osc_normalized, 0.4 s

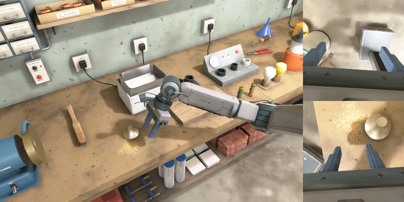R 578 -446 65, 37 30 -88, 64 -77 0, 50. L 450 378 308, 0 0 -100, 0 -100 0, 110. Camera 359 88 703, 26 -72 -64, -95 -29 -6

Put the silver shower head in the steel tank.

[0.425, -0.068, -0.011, 0.002, 0.002, -0.405, 0.10, 0.002, -0.001, -0.001, 0.000, 0.000, 0.000, -1.00]
